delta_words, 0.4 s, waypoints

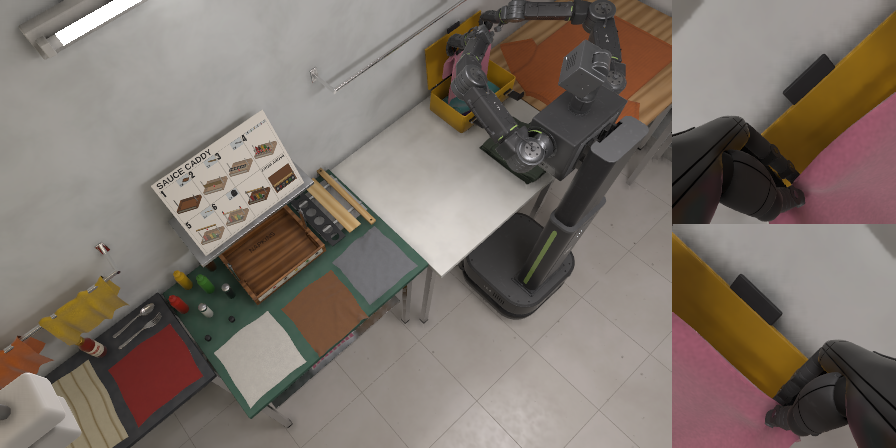R 464 1502 1709, -11 99 13, -63 -17 76, 1, tips 12 32 106, 14 45 106, 4 45 105, -11 40 103, -23 40 92. L 335 1502 1603, -11 99 13, 63 17 -76, 0, tips 13 -28 105, 18 -42 106, 2 -38 106, -10 -38 103, -23 -40 92. Base. Camera 1821, -9 87 48, 99 10 0

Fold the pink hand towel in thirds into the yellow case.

R left 3 down 3 away 12 tipaway 2 tipleft 2 close 1t503527488i502486494m500494497r500499499l500500500 L left 3 down 2 away 12 tipaway 2 tipleft 2t503476491i498515493m502505496r499500499l500499500 B500500500
